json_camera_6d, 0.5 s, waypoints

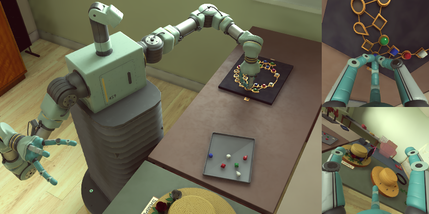R -339 174 1207, 90 31 -31, -44 59 -68, 142, tips 0 -82 147, 71 41 147, -71 41 147. L 430 -109 1815, 7 73 68, 82 -43 38, 0, tips 0 7 147, 9 -5 147, -6 -4 147. Base. Camera 1222, -6 -73 -68
{"right": {"position": [-0.339, 0.174, 1.207], "rotation": [0.027, -0.743, -0.669, -0.438, 0.593, -0.676], "gripper": 0.142, "thumb": [0.000, -0.082, 0.147], "index": [0.071, 0.041, 0.147], "middle": [-0.071, 0.041, 0.147]}, "left": {"position": [0.430, -0.109, 1.815], "rotation": [-0.568, -0.536, 0.625, 0.820, -0.429, 0.378], "gripper": 0.000, "thumb": [0.000, 0.007, 0.147], "index": [0.009, -0.005, 0.147], "middle": [-0.006, -0.004, 0.147]}, "base": [0.000, 0.000, 0.000]}

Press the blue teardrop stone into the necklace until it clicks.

{"right": {"position": [-0.333, 0.174, 1.207], "rotation": [0.030, -0.744, -0.668, -0.438, 0.591, -0.678], "gripper": 0.142, "thumb": [0.000, -0.082, 0.147], "index": [0.071, 0.041, 0.147], "middle": [-0.071, 0.041, 0.147]}, "left": {"position": [0.432, -0.112, 1.812], "rotation": [-0.564, -0.534, 0.630, 0.823, -0.421, 0.381], "gripper": 0.020, "thumb": [0.000, 0.021, 0.146], "index": [0.018, -0.011, 0.146], "middle": [-0.018, -0.010, 0.146]}, "base": [0.000, 0.000, -0.001]}
